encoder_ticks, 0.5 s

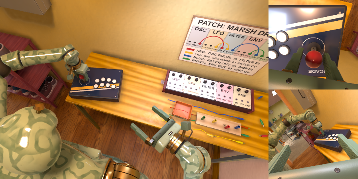R joints -1 47 62 144 -74 83 -23, 318 -268 327, 49 86 -12, 80 -50 -33, 110. L joints 116 31 -109 92 -106 94 -155, 544 149 98, -1 -1 -100, 9 100 -1, 46. Torso joints 241. Base. Camera 141 -281 897, 44 13 -89, 24 -97 -2
2038,2585,2754,3683,1204,2992,1789,110,3370,2397,812,3096,848,3114,286,46,241,0,0,2048

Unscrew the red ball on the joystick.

2038,2585,2755,3683,1204,2993,1788,110,3369,2395,815,3093,845,3118,324,10,241,0,0,2048
